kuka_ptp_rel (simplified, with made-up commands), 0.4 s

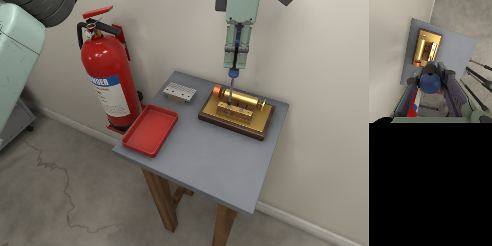R joints 14 117 86 72 65 102 8, 563 -460 225, 0 0 -100, -99 12 0, 31. Torso joints 615. Base. Camera 116 -397 547, 62 8 -78, 7 -100 -5

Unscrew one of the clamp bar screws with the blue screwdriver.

PTP_REL {A1 -0.22, A2 0.70, A3 0.89, A4 0.08, A5 -1.35, A6 -0.51, A7 -48.35}
GRIP(21.5)
